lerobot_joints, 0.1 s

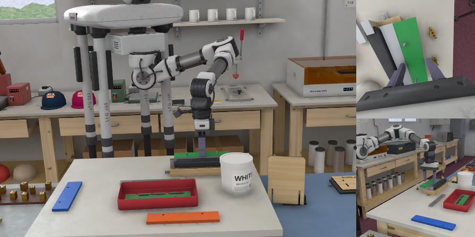R joints -55 108 100 112 75 74 -115, 701 0 899, -1 -1 -100, -88 47 0, 56. Torso joints 622. Camera 1985 -743 1422, -86 44 -26, 46 89 -4
{"j1.pos": -55.0, "j2.pos": 108.3, "j3.pos": 99.9, "j4.pos": 111.6, "j5.pos": 75.3, "j6.pos": 74.2, "j7.pos": -115.0, "grip.pos": 51, "t1.pos": 622.4}

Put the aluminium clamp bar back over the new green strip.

{"j1.pos": -55.2, "j2.pos": 108.7, "j3.pos": 99.3, "j4.pos": 111.6, "j5.pos": 74.7, "j6.pos": 74.7, "j7.pos": -114.8, "grip.pos": 36, "t1.pos": 622.4}
